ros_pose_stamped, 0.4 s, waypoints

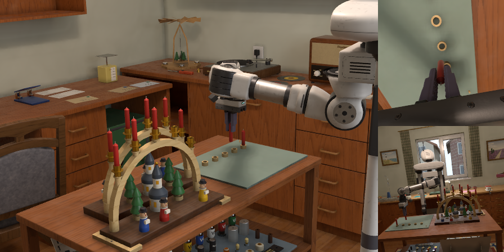R 743 -290 116, 0 0 -100, 98 -18 0, 13. Base. Camera -143 1484 706, 50 -82 -28, -86 -51 -3
pose: {position: {x: 0.7429, y: -0.2896, z: 0.1156}, orientation: {x: 0.767, y: 0.642, z: 0.000, w: 0.000}}
gripper: {position: 0.0130}
base: {forward: 0.0000, left: 0.0000, turn_left: 0.000}

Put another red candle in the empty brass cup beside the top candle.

pose: {position: {x: 0.7285, y: -0.1622, z: 0.1902}, orientation: {x: 0.767, y: 0.642, z: -0.001, w: -0.002}}
gripper: {position: 0.0000}
base: {forward: 0.0001, left: 0.0000, turn_left: 0.000}
